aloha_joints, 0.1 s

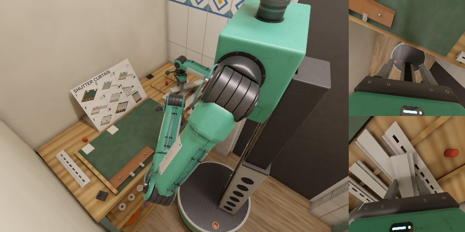R joints 4 6 9 90 6 -95 120, 485 -354 63, 0 1 -100, 78 -63 0, 49. L joints 18 29 -67 123 28 -102 73, 304 81 167, 0 0 -100, 0 -100 0, 74. Torso joints 945. Base. Camera 33 628 980, 30 -59 -75, -89 -45 0
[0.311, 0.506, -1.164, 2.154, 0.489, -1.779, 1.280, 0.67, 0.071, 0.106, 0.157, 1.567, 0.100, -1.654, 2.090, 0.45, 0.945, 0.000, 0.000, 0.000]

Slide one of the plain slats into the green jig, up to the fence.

[0.309, 0.511, -1.164, 2.159, 0.487, -1.777, 1.281, 0.67, 0.068, 0.105, 0.155, 1.574, 0.097, -1.657, 2.093, 0.36, 0.945, -0.003, 0.003, 0.010]
